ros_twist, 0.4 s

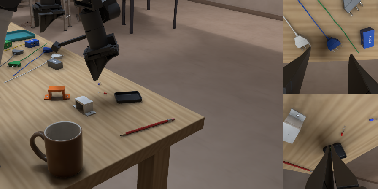R 419 -184 74, 24 -15 -96, 51 86 0, 4. L 396 297 113, 2 3 -100, 5 100 3, 75. Camera 29 -1047 478, 49 75 -44, 85 -53 4

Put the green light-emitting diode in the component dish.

right_twist: {linear: {x: 0.109, y: -0.062, z: -0.032}, angular: {x: -0.32, y: -0.56, z: 0.02}}
right_gripper: {position: 0.001}
left_twist: {linear: {x: 0.000, y: 0.000, z: 0.000}, angular: {x: 0.00, y: 0.00, z: 0.00}}
left_gripper: {position: 0.075}
